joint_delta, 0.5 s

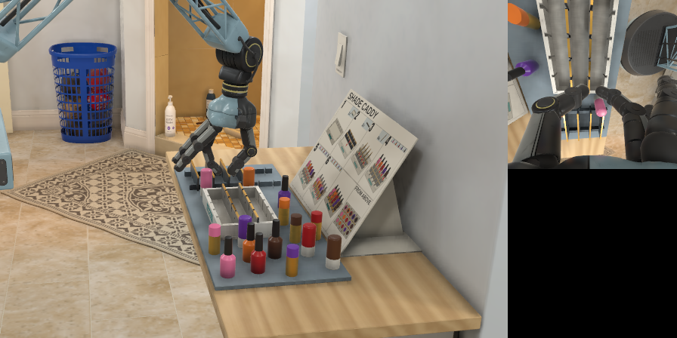R joints 40 43 49 109 -40 54 -141, 661 -31 116, -10 0 -100, -98 15 10, 11, tips 0 -18 175, 30 114 165, 0 16 177, -30 112 167. Torso joints 547. Camera 104 -1649 738, 34 88 -34, 94 -35 4

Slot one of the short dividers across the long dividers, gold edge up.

R383517497471513506592502t500499501i500512491m500501501r500512490
